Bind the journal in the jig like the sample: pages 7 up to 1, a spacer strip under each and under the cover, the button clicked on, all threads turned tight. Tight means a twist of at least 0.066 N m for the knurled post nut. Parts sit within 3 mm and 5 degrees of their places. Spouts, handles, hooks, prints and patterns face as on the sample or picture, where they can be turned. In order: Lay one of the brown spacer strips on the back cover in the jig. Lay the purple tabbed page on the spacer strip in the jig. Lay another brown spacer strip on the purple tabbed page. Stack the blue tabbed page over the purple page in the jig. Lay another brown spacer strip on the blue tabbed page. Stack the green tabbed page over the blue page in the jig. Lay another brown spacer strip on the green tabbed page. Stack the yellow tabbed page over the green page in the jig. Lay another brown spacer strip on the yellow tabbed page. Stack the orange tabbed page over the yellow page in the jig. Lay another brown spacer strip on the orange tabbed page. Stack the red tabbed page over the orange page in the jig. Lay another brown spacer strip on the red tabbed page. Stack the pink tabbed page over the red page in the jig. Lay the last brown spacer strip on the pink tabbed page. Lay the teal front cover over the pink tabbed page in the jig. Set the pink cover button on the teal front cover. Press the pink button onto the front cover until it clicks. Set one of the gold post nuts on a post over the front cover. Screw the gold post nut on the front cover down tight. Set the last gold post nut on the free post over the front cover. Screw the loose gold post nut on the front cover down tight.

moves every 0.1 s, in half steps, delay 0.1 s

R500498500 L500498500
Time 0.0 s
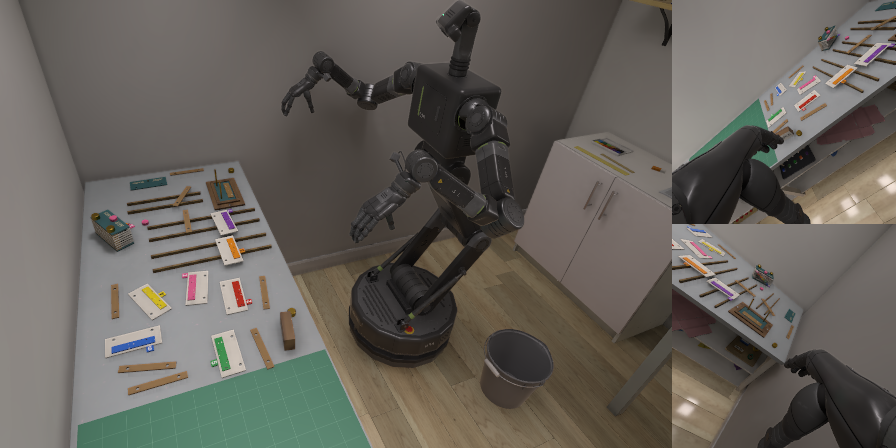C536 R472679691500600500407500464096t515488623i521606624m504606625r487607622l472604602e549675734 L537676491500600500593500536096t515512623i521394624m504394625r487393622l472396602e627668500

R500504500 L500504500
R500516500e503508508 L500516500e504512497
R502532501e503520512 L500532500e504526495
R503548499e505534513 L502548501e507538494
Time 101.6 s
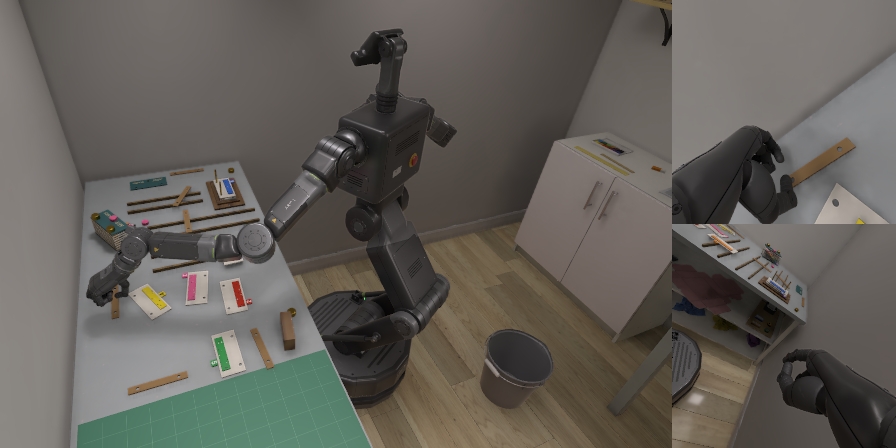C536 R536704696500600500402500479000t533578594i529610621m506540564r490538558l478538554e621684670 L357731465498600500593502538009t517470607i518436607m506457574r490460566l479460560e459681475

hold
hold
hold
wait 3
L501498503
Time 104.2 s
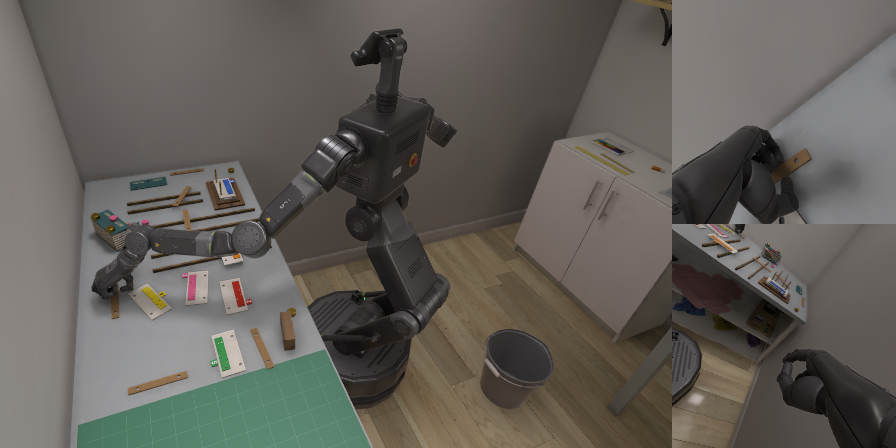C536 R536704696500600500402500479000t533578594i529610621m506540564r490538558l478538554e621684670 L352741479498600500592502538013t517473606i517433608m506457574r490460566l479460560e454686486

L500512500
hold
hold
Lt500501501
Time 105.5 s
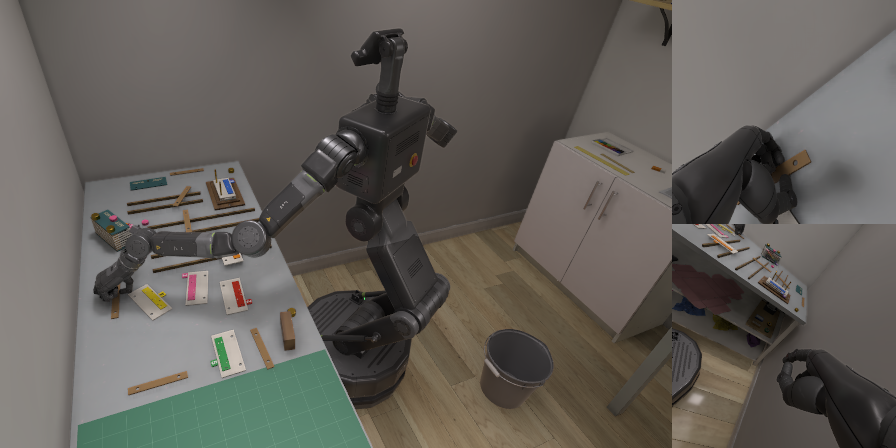C536 R537704696500600500402500479000t533578594i529610621m506540564r490538558l478538554e621684670 L352742479498600500592502538007t517469605i518438606m506457573r490460564l479460558e454687486

L502502501m500500497r500500497
L502492501m500500497r500499498l500500498
L502478501e502488486
L500464500t500499500r500499499l500500498
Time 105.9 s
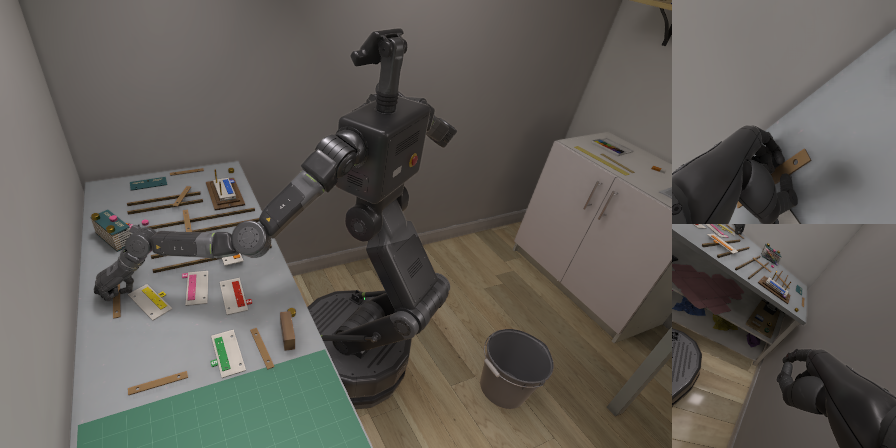C536 R536704696501600500402500479000t533578594i529610621m506540564r490538558l478538554e621684670 L352741479498600500592502538007t518469606i518439607m506457569r490459562l479460556e454686485

L499458502
L501466503t499498500
L499476502i500503499
L500486500
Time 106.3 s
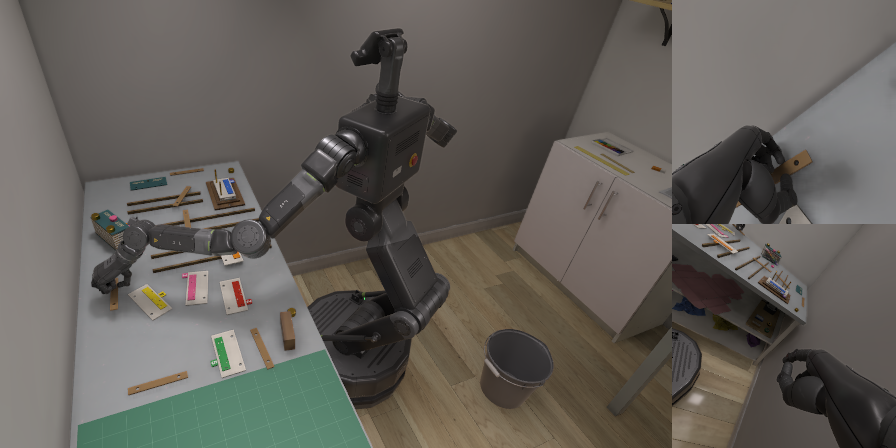C536 R536704696500600500402500479000t533578594i529610621m506540564r490538558l478538554e621684670 L352734479498600500592502538006t517469607i518439607m506457569r490459561l479460555e454683483

hold
hold
hold
L505486513
L509470528
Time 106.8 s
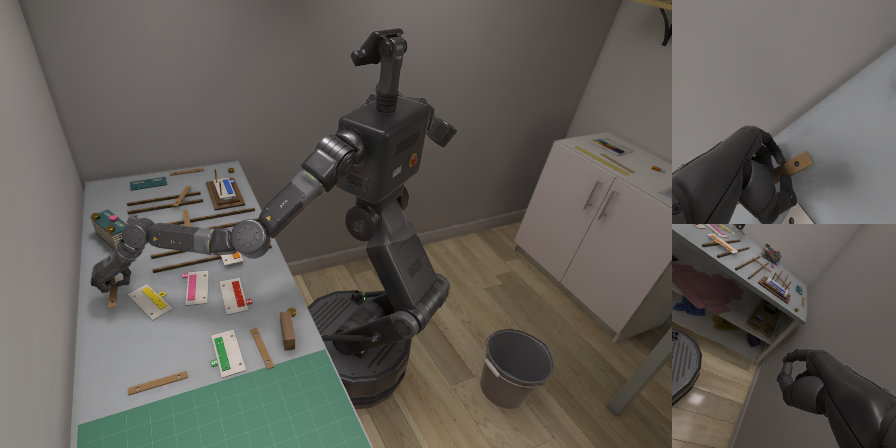C536 R536704696500600500402500479000t533578594i529610621m506540564r490538558l478538554e621684670 L352733480498600500592502538006t517469607i518439608m506457569r490459561l479460555e454683482

L516444554
L522424579
L530416605501498498500
L536422624503498499500
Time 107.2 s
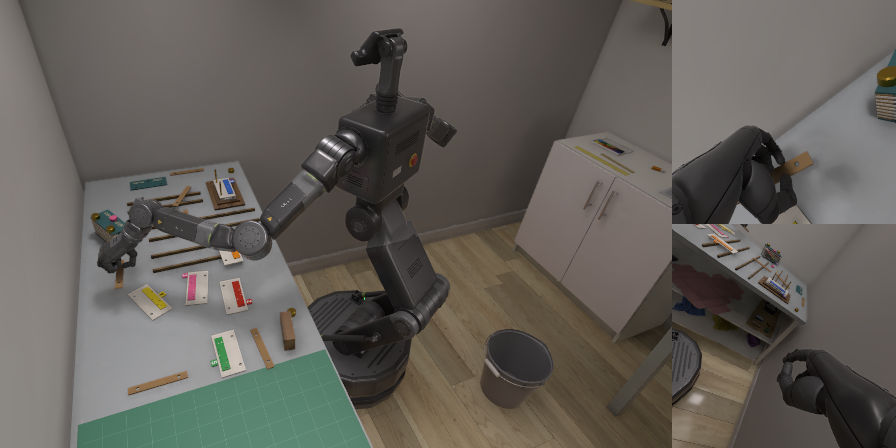C536 R536704696500600500402500479000t533578594i529610621m506540564r490538558l478538554e621684670 L357719494498600500592502538006t517469607i518439608m506457569r490459561l479460555e455683481

L540446634503498499500
L540472634
L539490636503498499500
L540496634
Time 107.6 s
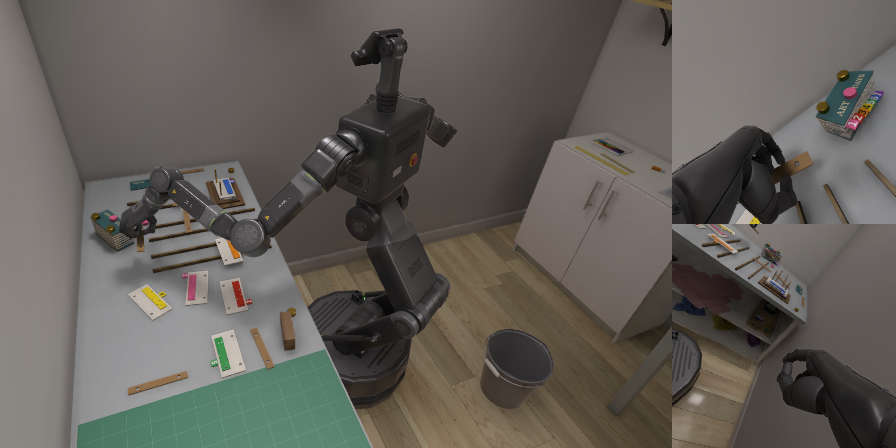C536 R536704696501600500402500479000t533578594i529610621m506540564r490538558l478538554e621684670 L365712521498600501592502540006t517469607i518439608m506457569r490459561l479460555e452687489

L540500634503498499500
L538500633e479524572
L540500634503500499500e480520579
L541500633503500499500
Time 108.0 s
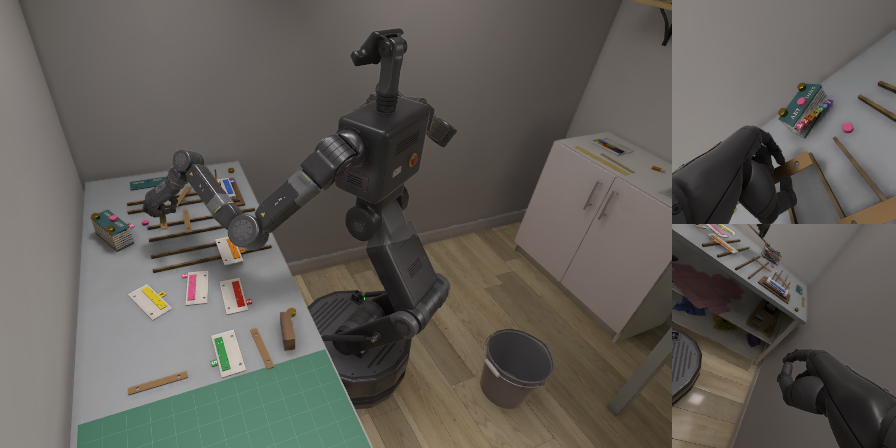C536 R536704696501600500402501479000t533578594i529610621m506540564r490538558l478538554e621684671 L373712548498600502591501541006t517469607i518439608m506457569r490459561l479460555e448692504

L541500633503498499500
L539502632503498499500
L538500629
L541500633503498499500
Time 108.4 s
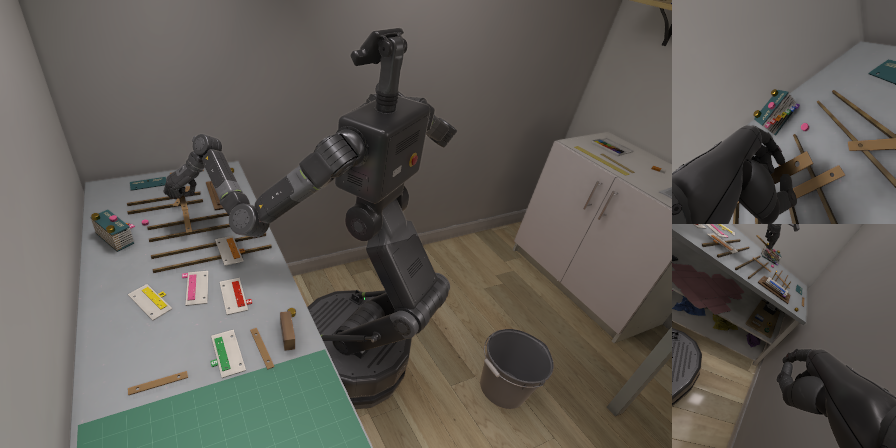C536 R536704696501600500402500479000t533578594i529610621m506540564r490538558l478538554e621684670 L382712575498600503591500542006t517469607i518439608m506457569r490459561l479460555e446696524

L539500632e500498602
L539500632502498501500e504492604
L540500630502500501500e508486604
L540500625502498501500e515482603
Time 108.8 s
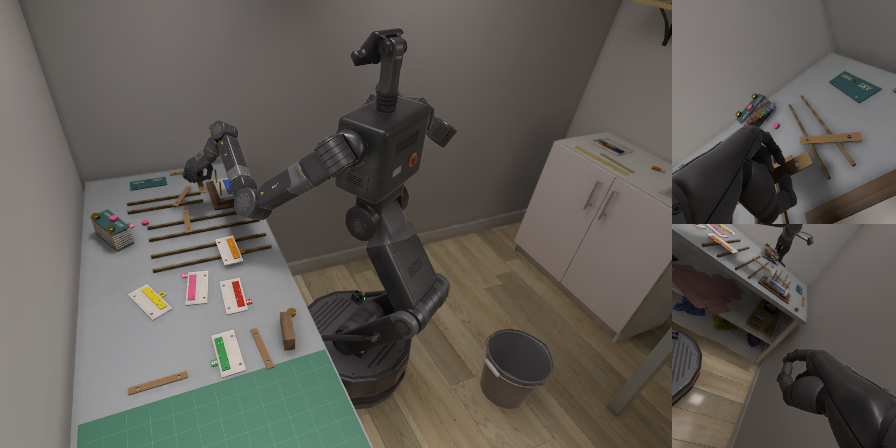C536 R536704697501600500402500479000t533578594i529610621m506540564r490538558l478538554e621684670 L390712602498600504590500543006t517469607i518439608m506457569r490459561l479460555e447694545

L535504612
L529508593
L519516562503500499500
L511522536
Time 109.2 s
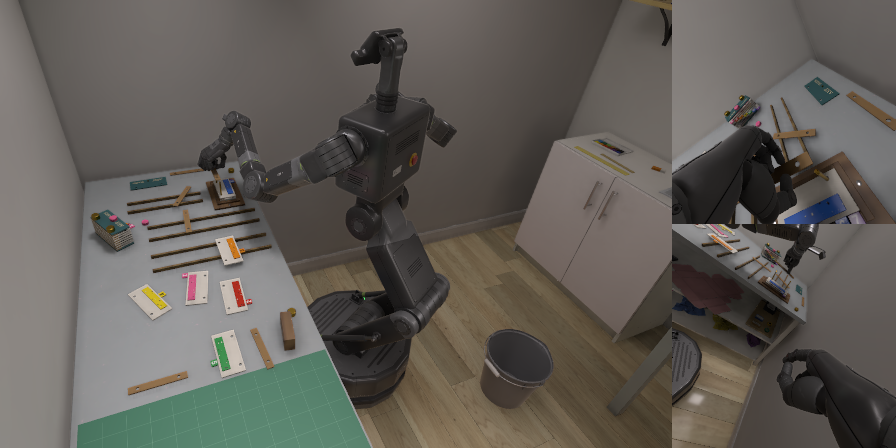C536 R537704697500600500402500479000t533578594i529610621m506540564r490538558l478538554e621684670 L396714622498600505590500544006t517469607i518439608m506457569r490459561l479460555e451691561

L505524513
L501516503502500501500
L499510497
hold
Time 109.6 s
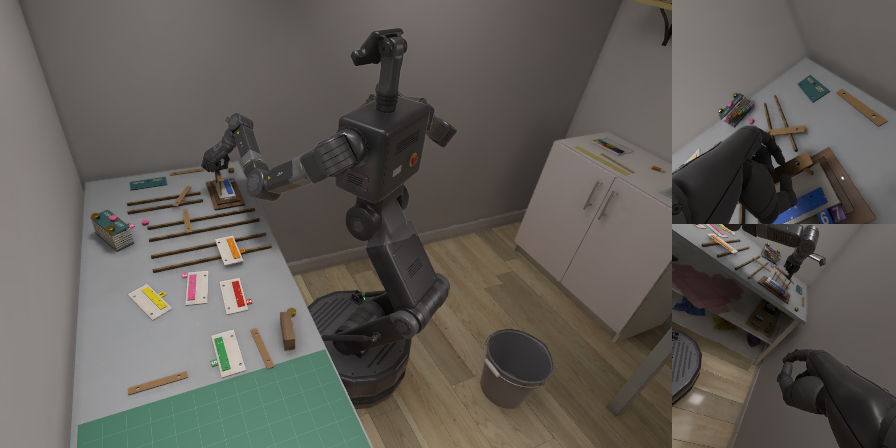C536 R536704696500600500402500479000t533578594i529610621m506540564r490538558l478538554e621684670 L397718624497600506590500544006t517469607i518439608m506457569r490459561l479460555e452691563

L501502498
hold
hold
hold
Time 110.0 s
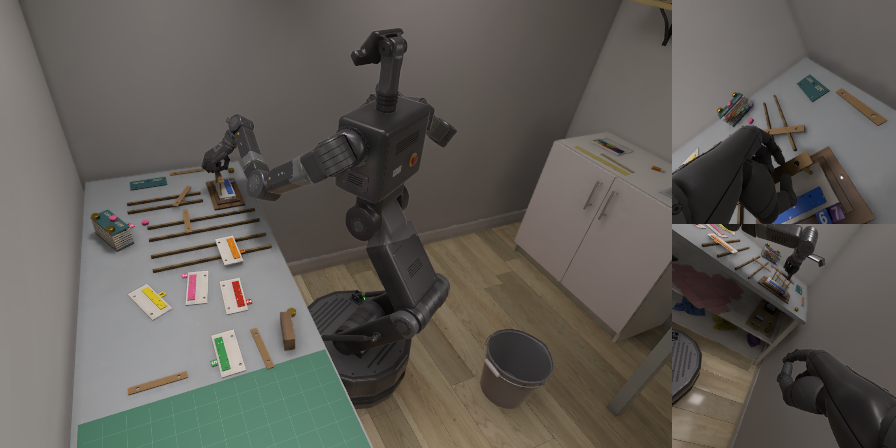C536 R536704697500600500402500479000t533578594i529610621m506540564r490538558l478538554e621684670 L397718624497600506590500544006t517469607i518439608m506457569r490459561l479460555e453692563

hold
hold
L500498496
L499498493
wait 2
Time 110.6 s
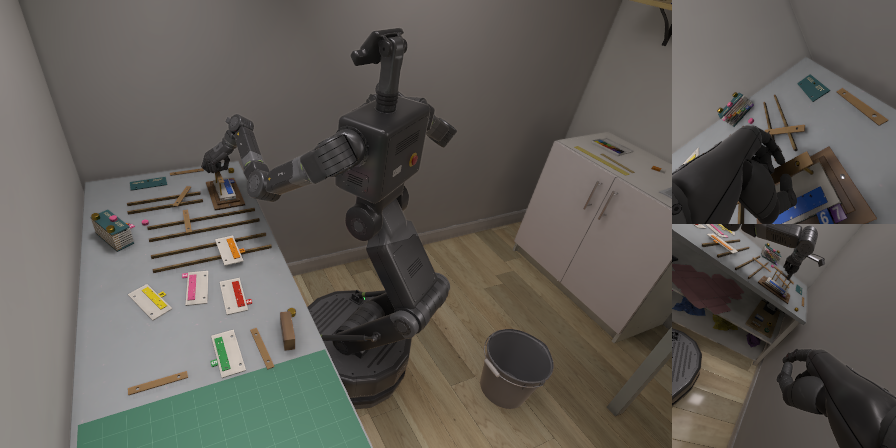C536 R536704697500600500402500479000t533578594i529610621m506540564r490538558l478538554e621684670 L397718623497600506590500544006t517469607i518439608m506457569r490459561l479460555e453692562

hold
L500496496502500501500
L498496495504500502500
L497496492
L496496494504500502500
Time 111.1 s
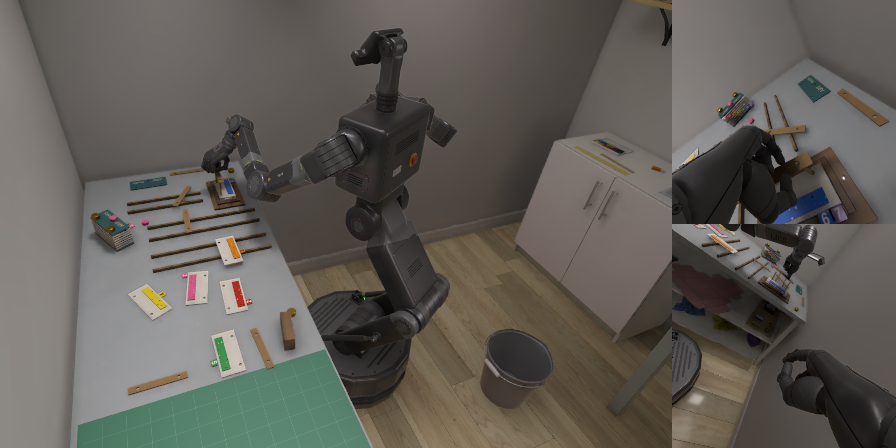C536 R536704697500600500402500479000t533578594i529610621m506540564r490538558l478538554e621684670 L396718623497600507590500544006t517469607i518439608m506457569r490459561l479460555e452692561

hold
hold
L501498498
hold
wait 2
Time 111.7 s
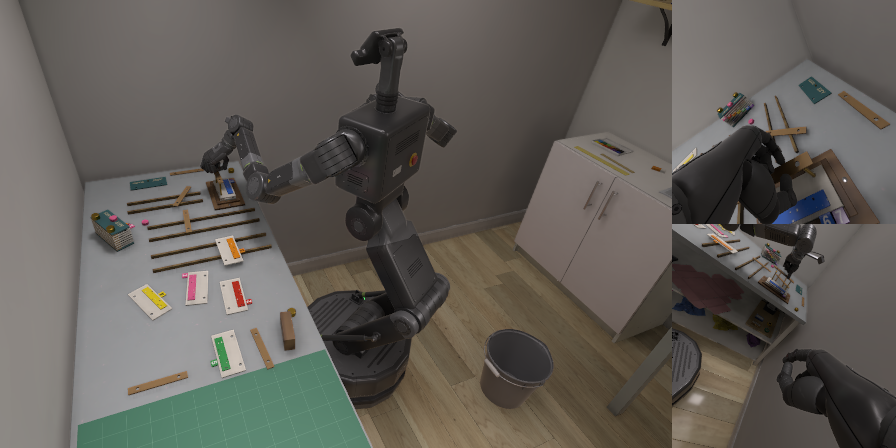C536 R536704697500600500402500479000t533578594i529610621m506540564r490538558l478538554e621684670 L396718623496600508590500544006t517469607i518439608m506457569r490459561l479460555e452693560

hold
L500500500500498500500
L501500503
L501500503500498500500
L500502500
L499506497
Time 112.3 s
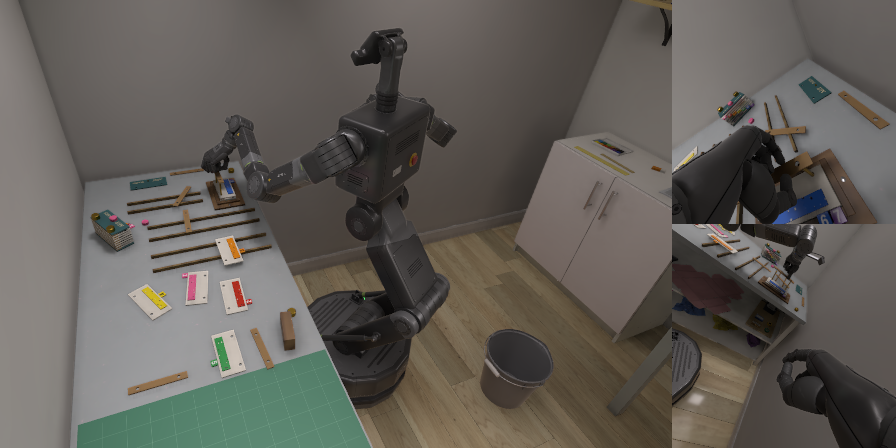C536 R536704697500600500402500479000t533578594i529610621m506540564r490538558l478538554e621684670 L396718623496600508589500545006t517469607i518439608m506457569r490459561l479460555e453693561

L497508496
L495508496
L497508496
L501506498
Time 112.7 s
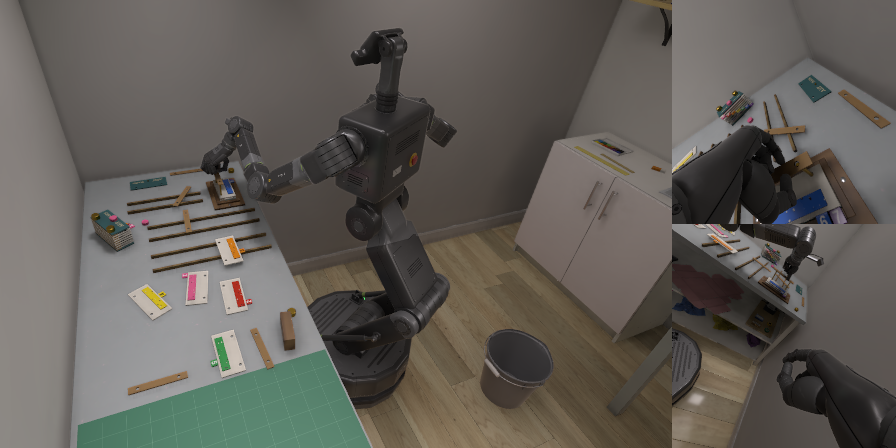C536 R536704697500600500402500479000t533578594i529610621m506540564r490538558l478538554e621684670 L396720623496600508589500545006t517469607i518439608m506457569r490459561l479460555e453693561

L504502502
L504500502
L501500498
L500502496
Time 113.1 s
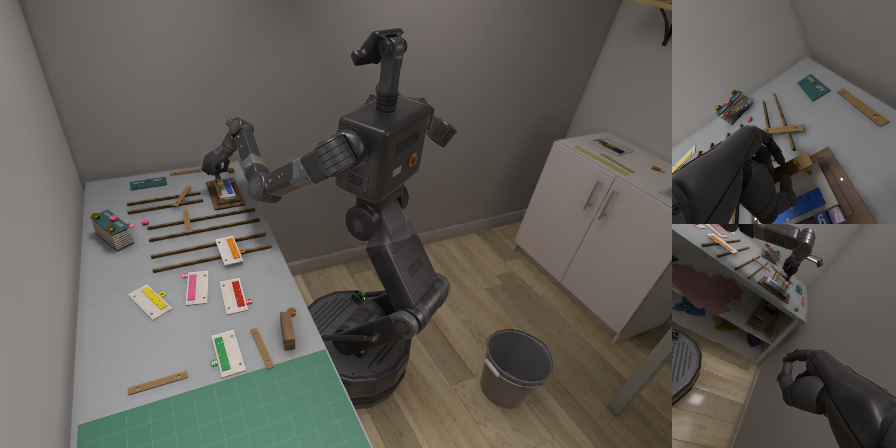C536 R536704697500600500402500479000t533578594i529610621m506540564r490538558l478538554e621684670 L396721624496600508589500545006t517469607i518439608m506457569r490459561l479460555e453693561

L498504495
hold
L499500497
hold
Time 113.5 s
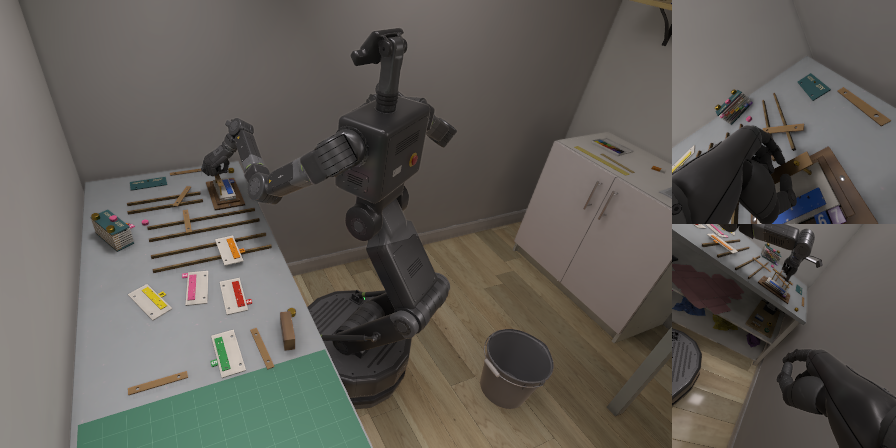C536 R536704697500600500402500479000t533578594i529610621m506540564r490538558l478538554e621684670 L396721623496600508589500545006t517469607i518439608m506457569r490459561l479460555e453694561

hold
L501500498503500499500
L499500497504500500500
L499506497504500502500
L499512497504500502500
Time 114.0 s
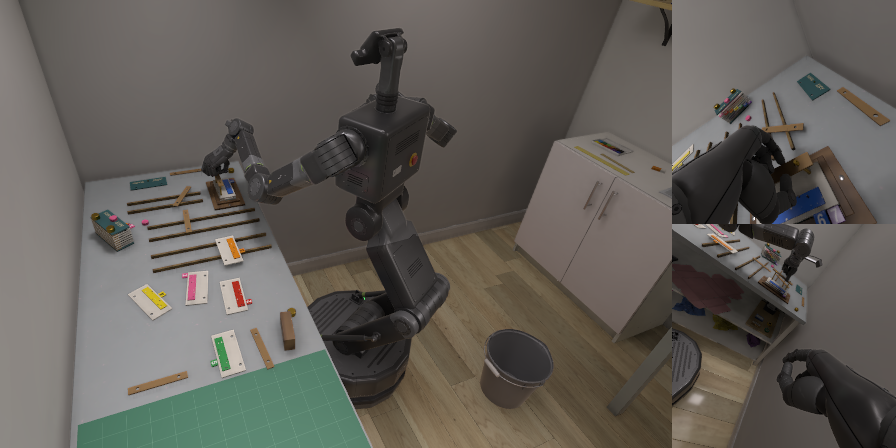C536 R536704697500600500402500479000t533578594i529610621m506540564r490538558l478538554e621684670 L396722623496599510589499545006t517469607i518439608m506457569r490459561l479460555e454694560

L501522498
L499528497
L501532498
L500530500t500497498i500502500
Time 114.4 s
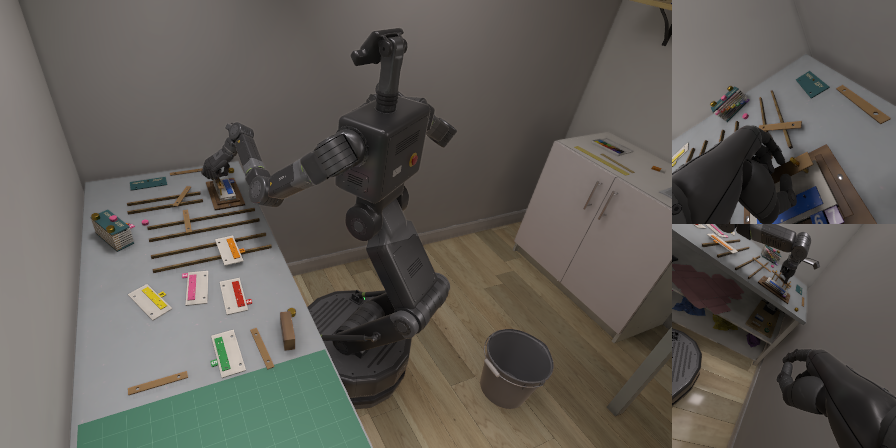C536 R536704697500600500402500479000t533578594i529610621m506540564r490538558l478538554e621684670 L396727623496599511589499545006t517469607i518439608m506457569r490459561l479460555e455696559

L501528498
L499526497
L499520497
L499512497t500499499
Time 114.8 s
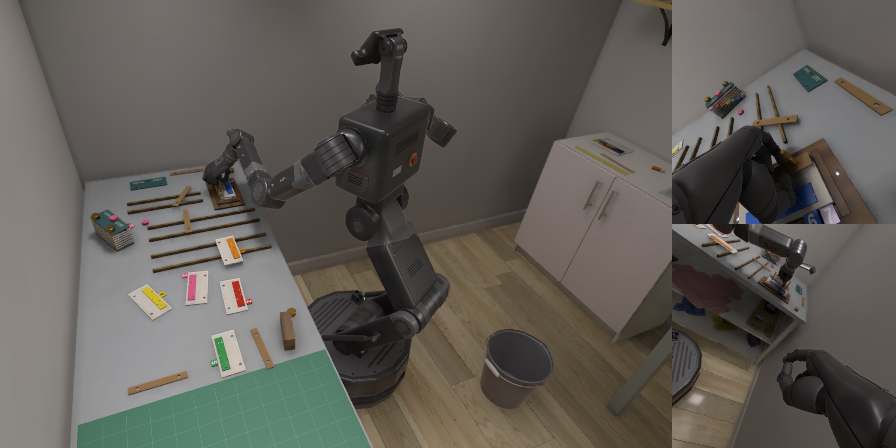C536 R536704697500600500402500479000t533578594i529610621m506540564r490538558l478538554e621684670 L396733623496599511589499545006t517468606i518438609m506457569r490459561l479460555e457698559

L499504497i500501500
Lt500501500i500499500
Lt500502500i500498500
Lt500503500i500497500
